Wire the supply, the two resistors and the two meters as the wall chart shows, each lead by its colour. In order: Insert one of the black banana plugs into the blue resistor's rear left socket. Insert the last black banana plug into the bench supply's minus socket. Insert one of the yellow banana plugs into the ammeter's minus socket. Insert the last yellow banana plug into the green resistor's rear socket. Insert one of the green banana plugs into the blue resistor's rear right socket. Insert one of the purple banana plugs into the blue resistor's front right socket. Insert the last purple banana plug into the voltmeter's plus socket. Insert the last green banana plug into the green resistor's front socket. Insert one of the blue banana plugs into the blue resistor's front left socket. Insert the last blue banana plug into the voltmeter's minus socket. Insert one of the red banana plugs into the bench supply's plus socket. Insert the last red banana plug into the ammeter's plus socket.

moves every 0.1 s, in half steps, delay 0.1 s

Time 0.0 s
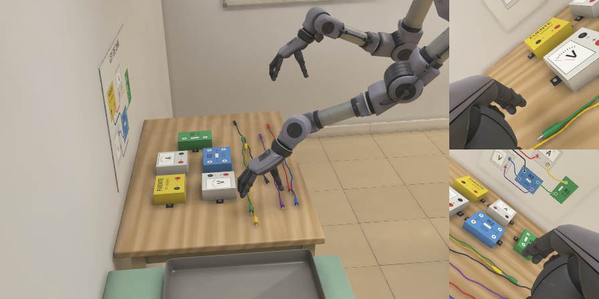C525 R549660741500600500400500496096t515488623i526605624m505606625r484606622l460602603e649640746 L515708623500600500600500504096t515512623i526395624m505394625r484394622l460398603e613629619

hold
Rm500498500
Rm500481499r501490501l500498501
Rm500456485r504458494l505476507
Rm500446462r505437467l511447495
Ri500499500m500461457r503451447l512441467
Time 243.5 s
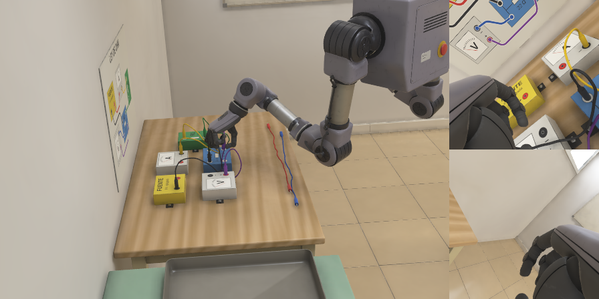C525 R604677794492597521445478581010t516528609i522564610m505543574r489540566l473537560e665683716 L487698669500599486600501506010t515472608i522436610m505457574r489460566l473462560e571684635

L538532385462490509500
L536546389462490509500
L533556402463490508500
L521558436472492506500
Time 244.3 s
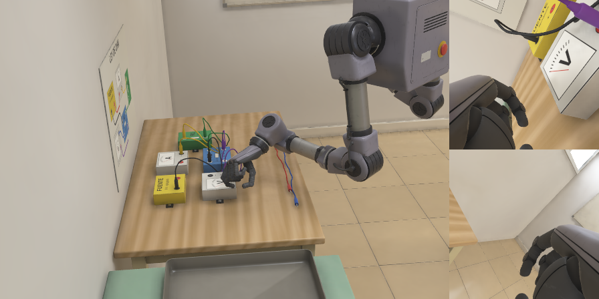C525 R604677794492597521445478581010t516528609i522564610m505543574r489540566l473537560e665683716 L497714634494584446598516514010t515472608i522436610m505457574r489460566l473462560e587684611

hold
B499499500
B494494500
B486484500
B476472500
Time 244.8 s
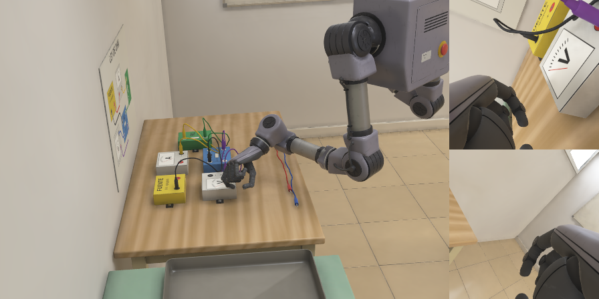C525 R604677794492597521445478581010t516528609i522564610m505543574r489540566l473537560e666683716 L498714634493584446598517514010t515472608i522436610m505457574r489460566l473462560e588684611

B468463500
B462457501
B461455501
B462456501
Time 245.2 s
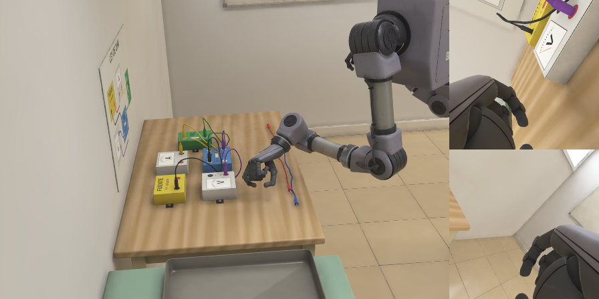C525 R624677795492597521445478581010t516528609i522564610m505543574r489540566l473537560e685683717 L518714635494584446598516514010t515472608i522436610m505457574r489460566l473462560e607684612

B465461500
B472469500
B482480500
B493491500
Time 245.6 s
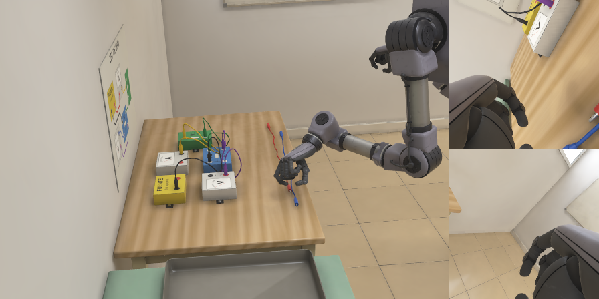C525 R647677796493597521445478581010t516528609i522564610m505543574r489540566l473537560e707683718 L541715635494584446598516514010t515472608i522436610m505457574r489460566l473462560e629684613

hold
hold
hold
hold
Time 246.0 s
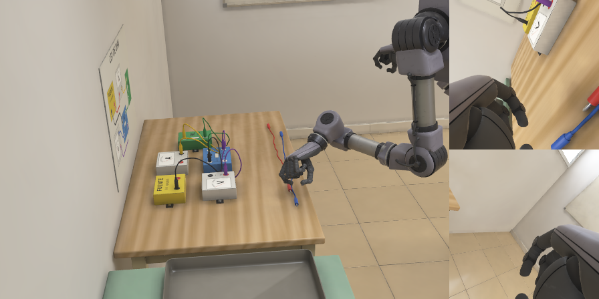C525 R648677796492597521445478581010t516528609i522564610m505543574r489540566l473537560e710683718 L543714635494584446598517514010t515472608i522436610m505457574r489460566l473462560e632684613

hold
hold
L499516498491498502500
L499534496481494505500
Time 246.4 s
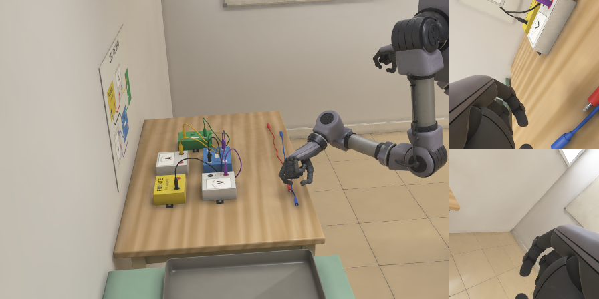C525 R649677796492597521445478581010t516528609i522564610m505543574r489540566l473537560e710683718 L543714635494584446598516514010t515472608i522436610m505457574r489460566l473462560e632684613

L498548497474492505500
L499550498472492506500
L500542500478494504500
L500530500487496503500t500499500i500502500
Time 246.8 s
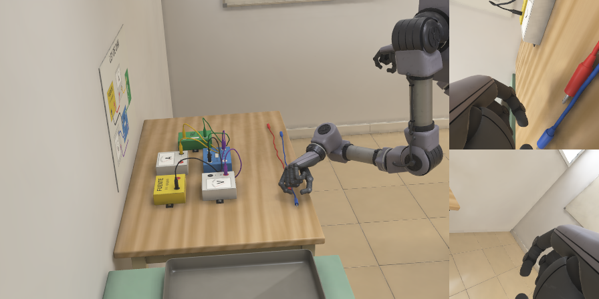C525 R649677796492597521445478581010t516528609i522564610m505543574r489540566l473537560e710683718 L542723634494573432596522515010t515472608i522436610m505457574r489460566l473462560e630685617

L500522500t500496500i500505500
L500520500
L500514500500500500500t500496500i500505500
Li500505500
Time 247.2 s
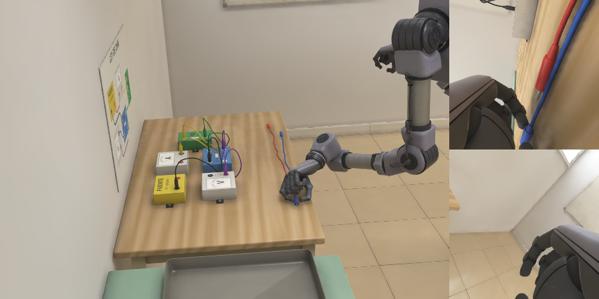C525 R649677796492597521445478581010t516528609i522564610m505543574r489540566l473537560e710683718 L543728634494568427596525516005t515469608i522440610m505457574r489460566l473462560e628685620

Lt502498500i500505500
Lt502497500i500505500
L503506500t501499500i499505500
Lt501498499i500503498l500500499
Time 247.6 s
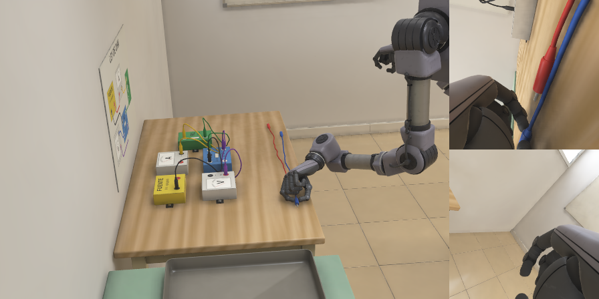C525 R649677796492597521445478581010t516528609i522564610m505543574r489540566l473537560e710683718 L542728634494568427596525516001t514467608i522444610m505457574r489460566l473462560e628685620

Lt502495497i500505496m500500497r500500497l500500498
Lt502492496i500507495l500500497
L504502499t502491496i499509495m500500497r500500497
L503486500503498500500t503487494i499513492m500500497r500500497l500500498
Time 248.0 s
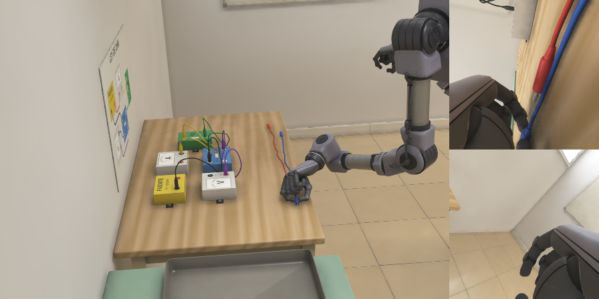C525 R649677796492597521445478581010t516528609i522564610m505543574r489540566l473537560e710683718 L542728634494568427595525516000t515465607i522444609m505457572r489460564l473462558e627685620

L501466504508494504500t503486493i499514491m500500497l500500498
L493454513521490511500t502489495i499512493m500500497r500500497l500500498
L484454525531484517500t501493498i499507497m500500497r500499497l500500498
L479460539539480521500m500500497l500499498
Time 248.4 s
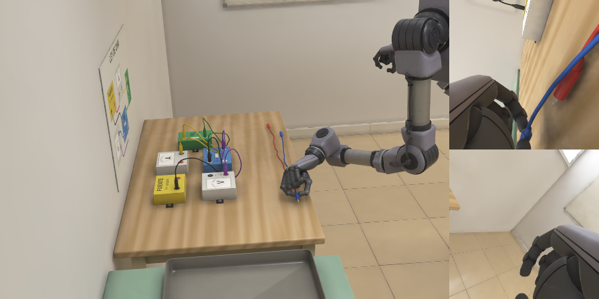C525 R649677796492597521445478581010t516528609i522564610m505543574r489540566l473537560e710683718 L542723636494573432594527522000t515466608i522445609m505457568r489460560l473462555e628685620

L473468551543478523500m500500497r500499497l500499498
L470474553541478521500i499507495l500499498
L469478554540478522500m500499498r500499498l500499498
L469480554541478524500
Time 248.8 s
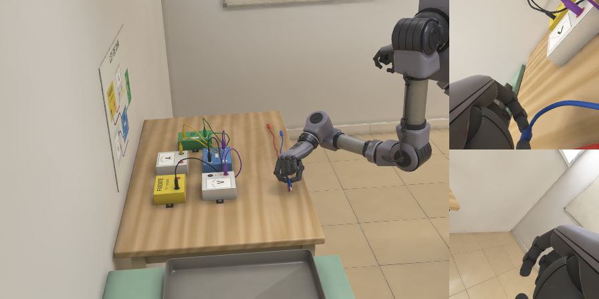C525 R649677796492597521445478581010t516528609i522564610m505543574r489540566l473537560e710683718 L536716646490589456584531545000t514465608i522445610m505457564r488458557l473461553e624685626

L470482556544478524500t502492496i499508495m500499499l500499499
L470482556543480523500t502491496i499510494
L470484556543480523500t503489495i499511493
L468484557543478523500t502493497i499507496r500499500
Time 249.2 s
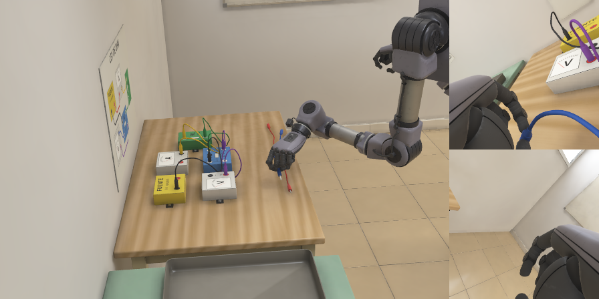C525 R649677796492597521445478581010t516528609i522564610m505543574r489540566l473537560e710683718 L529713659479596482570527566000t514465608i522445610m505455563r488457556l472460551e620685633

L467484556543478523500t502492496i499509494
L464484555543478523500t502493497i499508495
L465488552543480523500
L462488552543480523500
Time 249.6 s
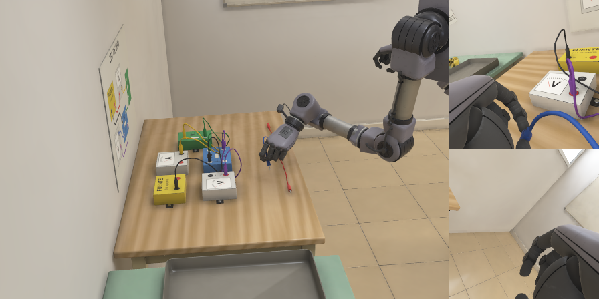C525 R649677796492597521445478581010t516528609i522564610m505543574r489540566l473537560e710683718 L521709672463593508554514583000t514465608i522445610m505455563r488457556l472460551e615684640

L460488553543478523500
L457490549541478524500
L450494546540480522500
L427496543528486516500
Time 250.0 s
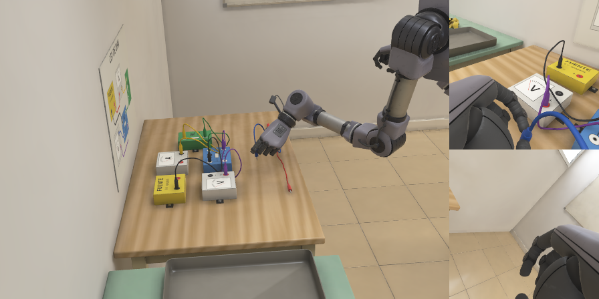C525 R649677796492597521445478581010t516528609i522564610m505543574r489540566l473537560e710683718 L512706684446579528539495592000t514465608i522445610m505455563r488457556l472460551e611682645

L408496538513494507500t502491496i499510494
L414500526t503489495i499511493
L437510510t503488494i499513492
L470512500t503486493i499514490
